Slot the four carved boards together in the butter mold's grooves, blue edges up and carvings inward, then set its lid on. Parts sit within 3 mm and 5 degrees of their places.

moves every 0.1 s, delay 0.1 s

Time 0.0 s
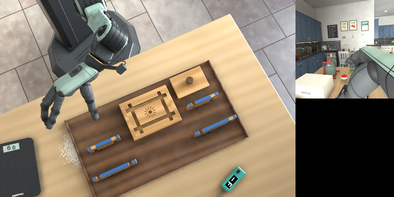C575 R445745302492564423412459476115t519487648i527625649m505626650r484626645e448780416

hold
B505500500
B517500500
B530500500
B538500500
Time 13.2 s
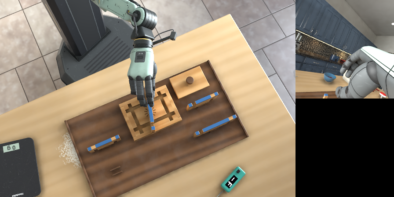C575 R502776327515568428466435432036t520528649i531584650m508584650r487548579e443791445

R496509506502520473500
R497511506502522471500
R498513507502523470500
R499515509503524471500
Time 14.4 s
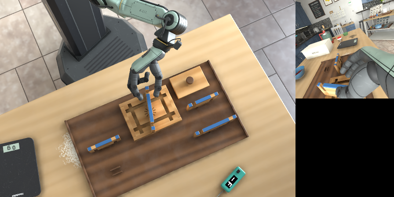C575 R500793335513557419401500484036t520528649i531584650m508584650r487548579e456790435

R500500500
hold
R500502500t500504500i500497500m500496500
R500505500t500506500i500495500m500494500
R500509500500501500500m500494500
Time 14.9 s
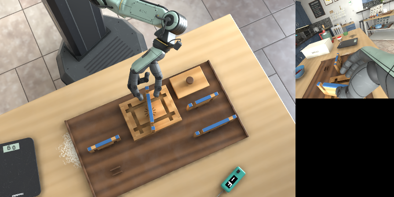C575 R500793335513557419401500484032t520530649i531582650m508582650r487548579e456790436

R500514500t500505500i500495500m500494500
R501517500t500504500i500495500m500494500
R500517500t500504500i500495500m500494500
R500514500t500505500i500495500m500494500
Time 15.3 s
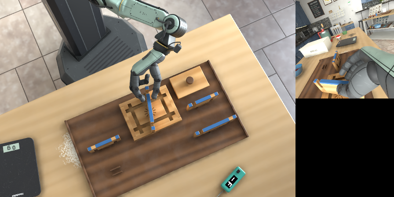C575 R500800335512557419401500485019t520537649i531575650m508573650r487548579e455790436

R500511500t500505500i500495500m500494500
R500507500t500505500i500495500m500494500
Rt499500500i500495500m500499499
Ri500495500
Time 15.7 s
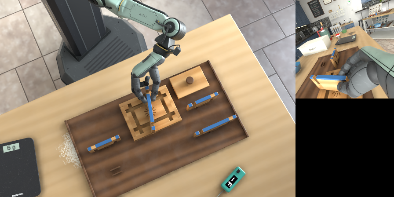C575 R500804335512557419401500485009t520540649i531569650m509569651r487548579e454790437

Rt500505499i499499500m499496499
Rt501510498i499499499m499494499r500500499
Rt501514496i499497498m499492497r500500496
Rt501514496i499495498
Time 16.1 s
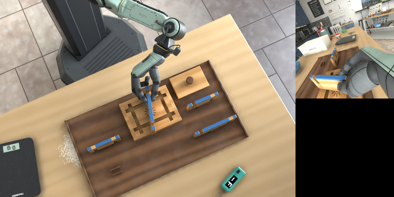C575 R500804335512557419401500485008t520541649i531569650m508568651r487548579e454790437

Rm500492496r500500496
Rr500500497
R500498500r500500497
R500494500t500513496r500501497
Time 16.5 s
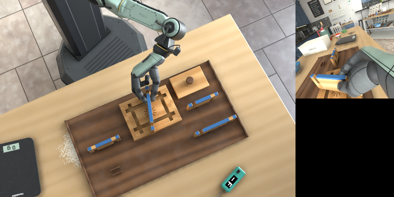C575 R500804335512557419401500485007t520542649i531569650m509567650r487548573e454790437

R500487498501498500500
R499478495503493499500r500501497
R496476491506486499500
R494482488508478499500r500501498
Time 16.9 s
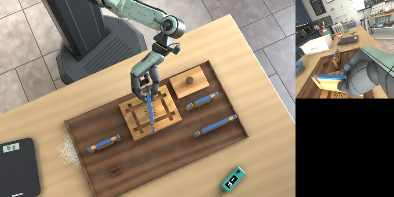C575 R501797333519560423403502477007t520542649i531569650m509567650r487549570e453791437

R494487487509472499500
R494490488507472499500r499502499
R494492490506474499500
R495495492505475499500
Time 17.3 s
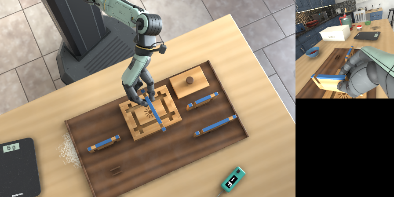C575 R499792329547569445419508442007t520542649i531569650m509567650r486551568e446791441

R495497493504476499500
R494498494503477498500
R494499494502477498500
R494501495500477498500
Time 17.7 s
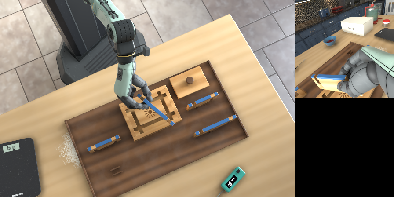C575 R498791327564571470446514417007t520542649i531569650m509567650r486552568e445791440

R494502496499477497500
R493504497498477496500
R492505498498477496500
R492505498497476495500
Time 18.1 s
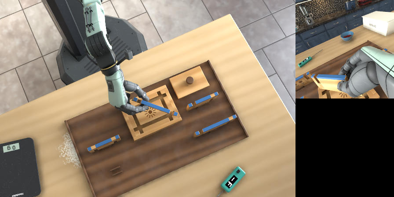C575 R496792326574567494479514403007t520542649i531569650m509567650r486552568e444791435

R491507499496475494500
R490508500495473494500
R490510501495473494500
R490514501495476493500
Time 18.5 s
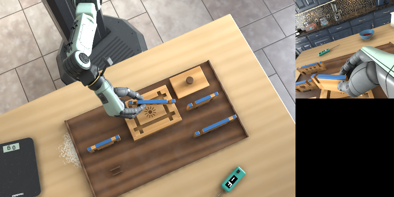C575 R492795327576561520520507402007t520542649i531569650m509567650r486552568e442789425

R492515502495482494500
R496512501497491497500
R499507501
hold
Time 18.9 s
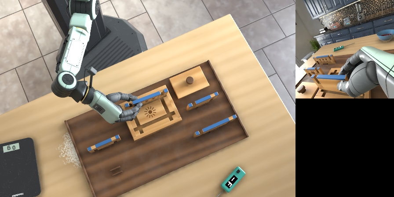C575 R489801328575558533541499409007t520542649i531569650m509567650r486552568e440788420

R500501501
hold
hold
R500500499500500499500
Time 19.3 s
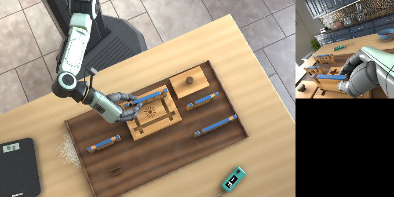C575 R489801328575558533541500409007t520542649i531569650m509567650r486552568e440788420

R500500499499499498500t499512496r500500499
R499501499499498497500
R499502499498498496500
R499503499498499497500
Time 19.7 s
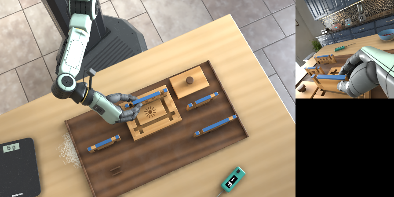C575 R489801328576556534542497410007t520541649i531569650m509567650r486552567e440788419

R500503500499499498500
hold
R500500500500500499500
hold
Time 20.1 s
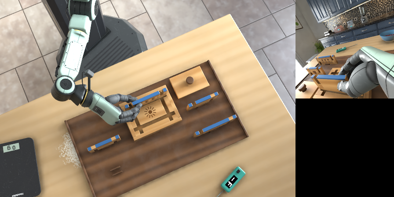C575 R489802328577554534544494410007t520541649i531569650m509567650r486552567e440788419

hold
R500503501500501500500
R500506501
R500508501
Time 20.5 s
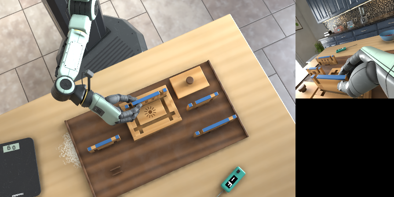C575 R489803328577554533543494410007t520541649i531569650m509567650r486552567e440788420

R500509500
R500508500
R500506500
hold
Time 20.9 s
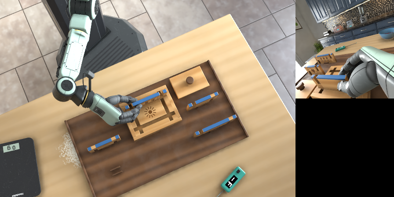C575 R489807328577554533543494410007t520541649i531569650m509567650r486552567e440788420

hold
R500501500t499509498i500496499m499494498
Rt500503499i500499499m500498499
R500498500t500499500i500501500m500501500
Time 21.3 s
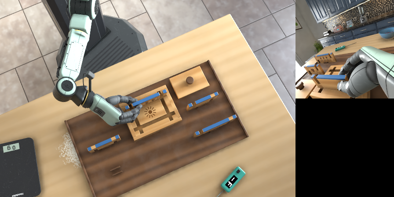C575 R489807328578554533543494410008t520541649i531569650m508567650r486552567e440788420

R500492500
R501480500i500501500m500501500
R504472497501499501500t500499500i500501500m500501500
R518474487505496506500t500497500i500503500m500503500
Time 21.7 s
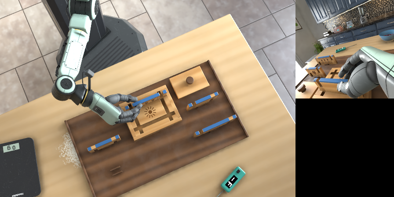C575 R489800328577554534543495410011t520540649i531570650m509569650r486552567e440788418

R535481476509493512500t500494500i500506500m500508500r500498504
R545493474509490518500t500492500i500509500m500511500r500499506
R549503478508488524500t500491499i500510500m500511499r500499507
R544506488505489527500i500507500r501499507
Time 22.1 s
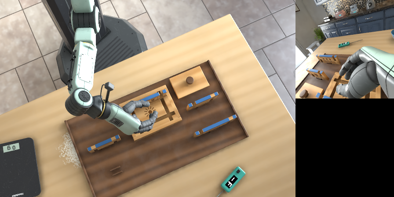C575 R507797318555566552554520418030t520531649i531580650m509580650r486550573e448779395

R536505497501490529500t499498500i500504500r501499506
R530504502497490530500r500499504
R526502504494491530500
R525502504491492529500
